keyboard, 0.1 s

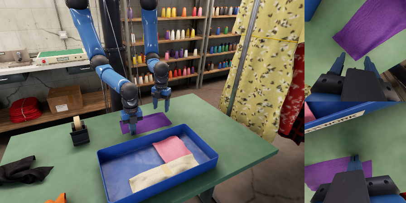R -101 535 653, 0 100 1, -94 0 -35, 2. L 45 488 798, 1 100 -2, -86 2 50, 60. Base. Camera 548, 0 49 87, 100 1 0

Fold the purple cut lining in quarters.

-
